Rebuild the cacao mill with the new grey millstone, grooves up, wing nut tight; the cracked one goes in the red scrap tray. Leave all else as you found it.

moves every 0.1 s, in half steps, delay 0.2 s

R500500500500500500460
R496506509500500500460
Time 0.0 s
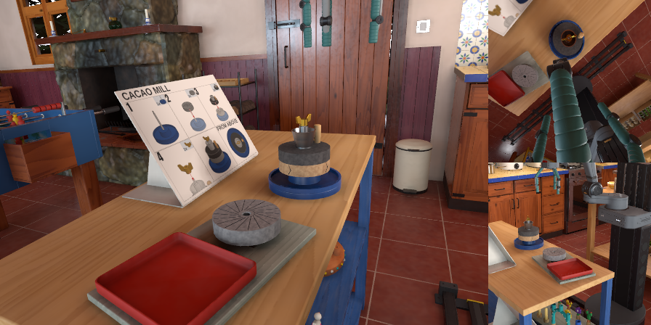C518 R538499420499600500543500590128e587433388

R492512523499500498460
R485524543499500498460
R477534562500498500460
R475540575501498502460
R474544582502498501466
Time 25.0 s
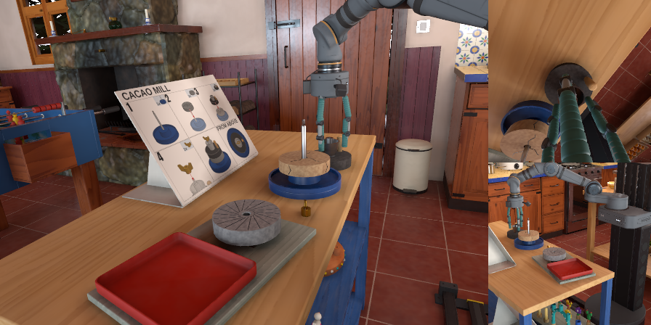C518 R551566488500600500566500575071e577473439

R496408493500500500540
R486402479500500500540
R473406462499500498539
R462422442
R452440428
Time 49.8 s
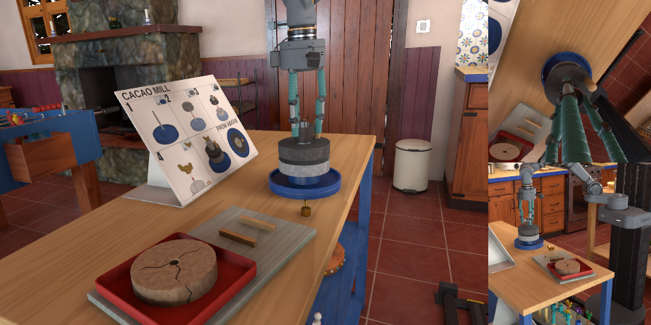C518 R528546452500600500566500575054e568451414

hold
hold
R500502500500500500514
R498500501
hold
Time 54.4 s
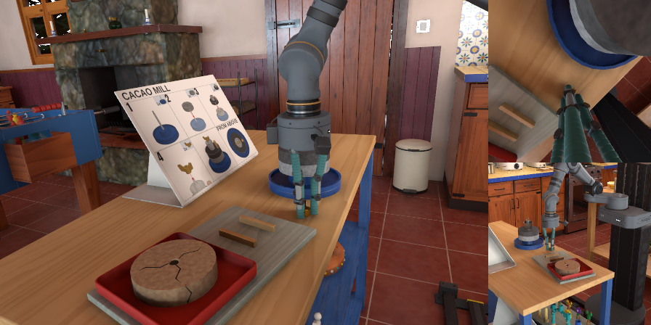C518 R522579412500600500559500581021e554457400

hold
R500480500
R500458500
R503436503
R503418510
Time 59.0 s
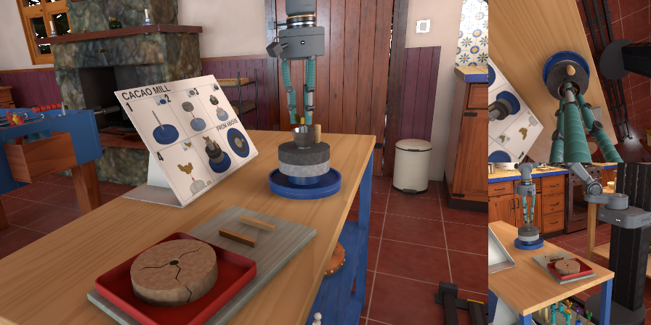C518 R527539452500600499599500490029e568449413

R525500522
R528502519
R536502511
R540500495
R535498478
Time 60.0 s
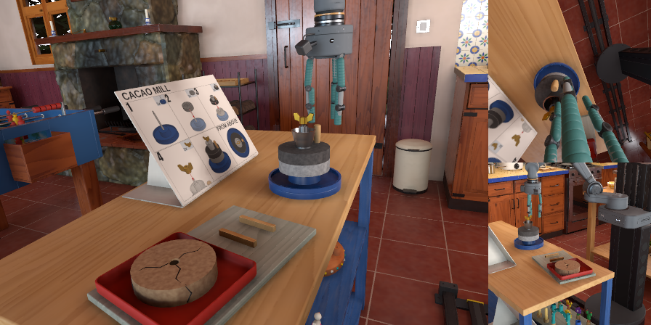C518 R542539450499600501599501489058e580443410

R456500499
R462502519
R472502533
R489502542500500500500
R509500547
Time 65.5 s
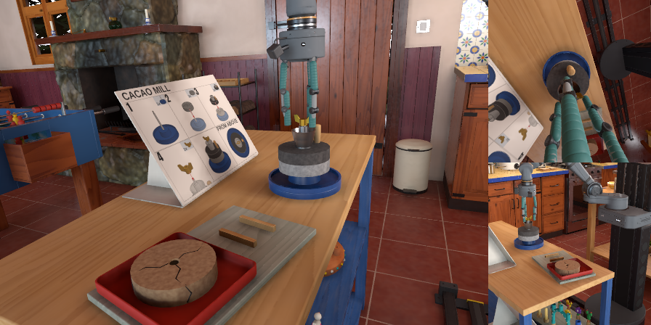C518 R527540452500600500599500490058e568449412

R500502500500500500460
R500502500500500500460
R500500500500500500460
R500498500500500500464
hold
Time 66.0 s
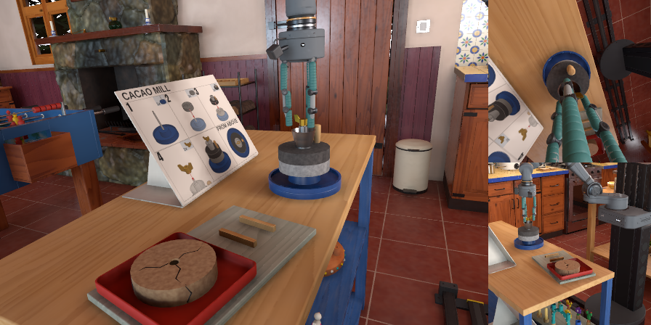C518 R527540452500600500599500490046e568448412

R500500500
hold
hold
hold
hold
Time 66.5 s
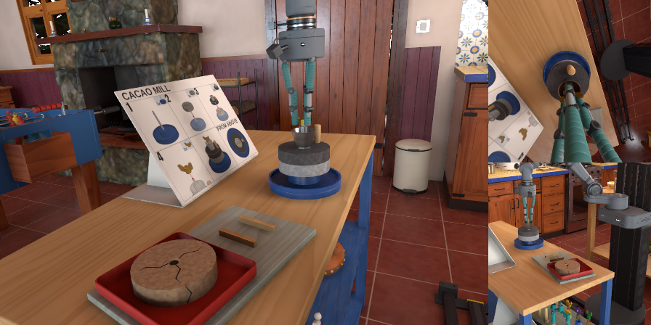C518 R527540452500600500599500490021e568448412

hold
R500500500500520500500e505504503
R500500500500542500500
R500500500500564500500
R500500500500578500500
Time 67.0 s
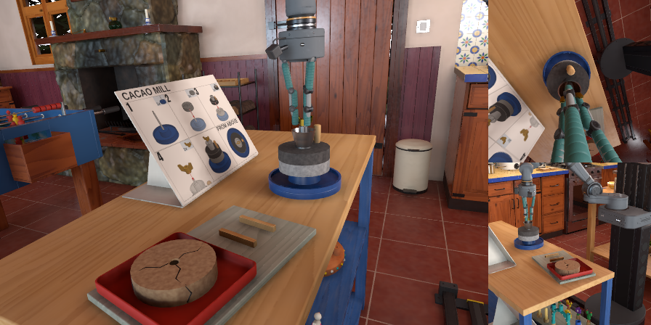C518 R527540452500600500599500484020e568449412

R500500500501582502500
R499500498500580500500
R499500498500566500500
R499500498500550500500
R499500498500536500500
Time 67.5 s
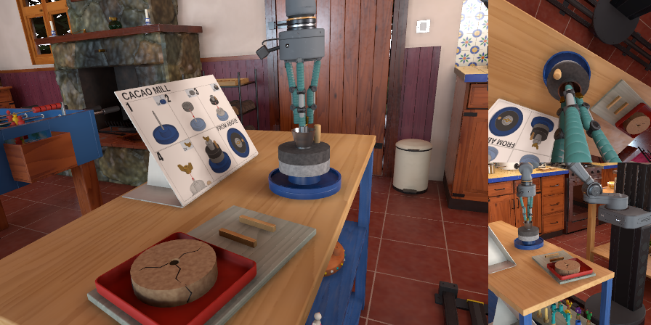C518 R527540452500600500565500424020e567448412

R499500498500526500500
R498500499500520500500
R498500499500516500500
hold
R500500500500500500500
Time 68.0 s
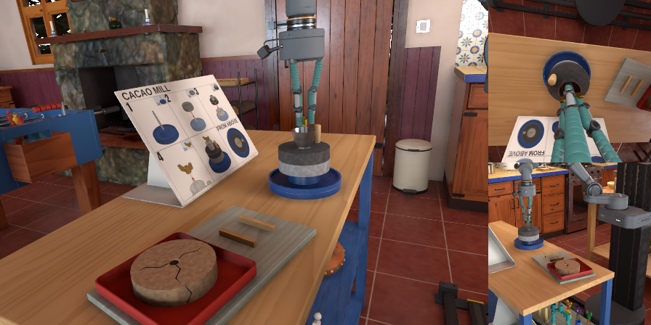C518 R528540452500600500538500407020e566448412

hold
hold
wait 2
R500500500500502500516
hold
hold
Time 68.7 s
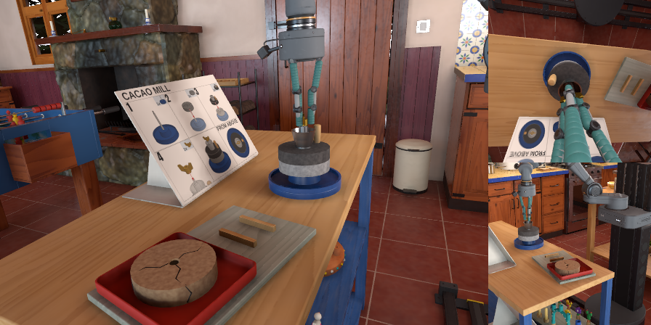C518 R528540452501600500537500407020e566448412

R500500500500500500500
hold
hold
R500498500500500500534
R500486500
R500470500501500502500
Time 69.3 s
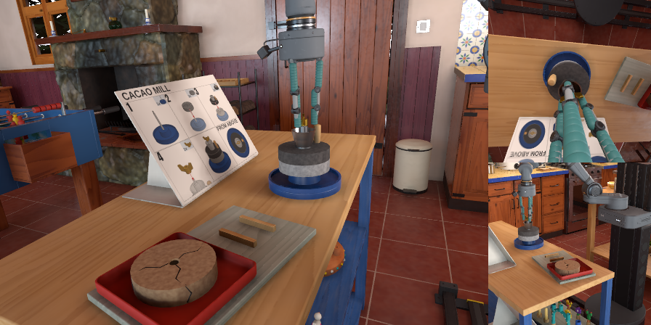C518 R527540452501600500537500407036e566448412

R502448499
R506428498
R518426491
R533436483
R535454482
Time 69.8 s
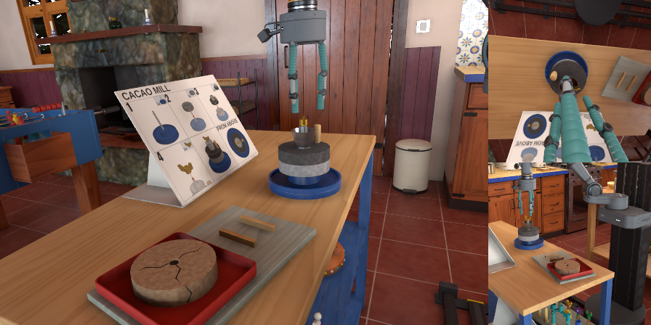C518 R528529452499600500537500407066e569445410

R527472486
R514488492
R506496498
hold
hold
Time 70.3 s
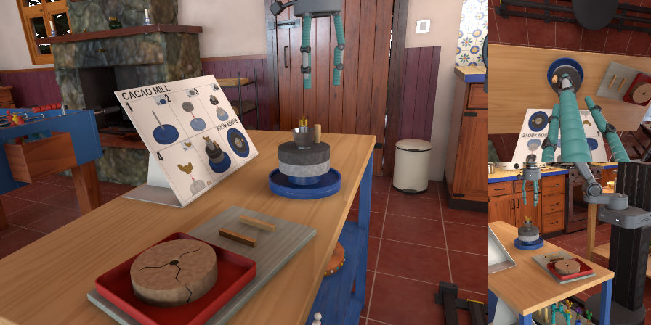C518 R535517448499600500537501407070e575440404

hold
hold
hold
hold
hold
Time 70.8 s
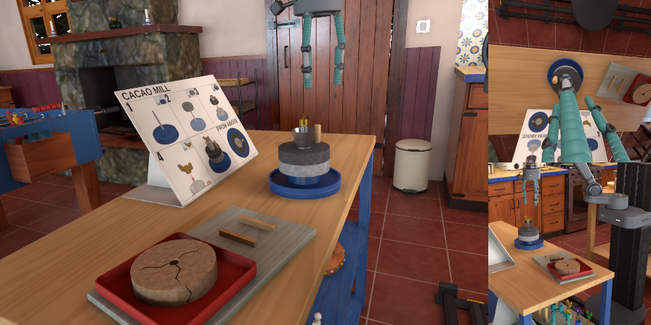C518 R535517448500600500537500407070e575440405

hold
hold
hold
hold
hold
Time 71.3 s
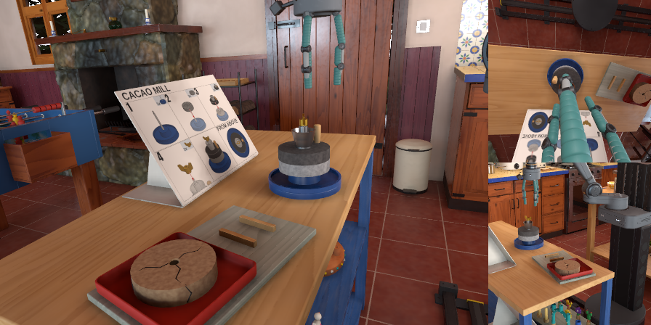C518 R535517448500600500537500407070e575440405

done
